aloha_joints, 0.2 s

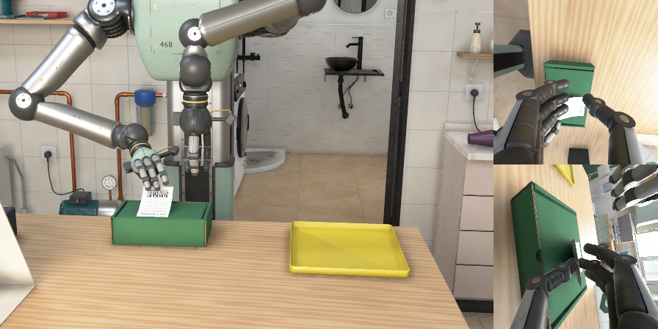R joints 30 42 -105 123 59 -35 40, 433 -28 110, 81 44 -39, 46 -6 89, 0, tips 0 -5 142, 23 21 147, 0 9 144, -23 21 147. L joints 103 21 -113 104 -70 8 -7, 494 80 188, -1 0 -100, 100 3 -1, 21, tips 0 20 145, 23 -18 146, 0 -18 146, -23 -18 147. Torso joints 892. Base. Camera 2025 313 595, -97 -7 -25, -7 100 1
[1.800, 0.368, -1.967, 1.811, -1.216, 0.138, -0.116, 0.16, 0.000, 0.020, 0.145, 0.023, -0.018, 0.146, 0.000, -0.018, 0.146, -0.023, -0.018, 0.147, 0.526, 0.736, -1.826, 2.139, 1.024, -0.616, 0.693, 0.00, 0.000, -0.005, 0.142, 0.023, 0.021, 0.147, 0.000, 0.009, 0.144, -0.023, 0.021, 0.147, 0.892, 0.000, 0.000, 0.000]

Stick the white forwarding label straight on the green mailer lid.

[1.769, 0.300, -1.965, 1.746, -1.204, 0.121, -0.108, 0.16, 0.000, 0.020, 0.144, 0.023, -0.018, 0.146, 0.000, -0.018, 0.146, -0.023, -0.018, 0.147, 0.528, 0.739, -1.827, 2.139, 1.020, -0.615, 0.697, 0.00, 0.000, 0.000, 0.140, 0.023, 0.020, 0.147, 0.000, 0.002, 0.141, -0.023, 0.020, 0.146, 0.892, 0.000, 0.000, 0.000]
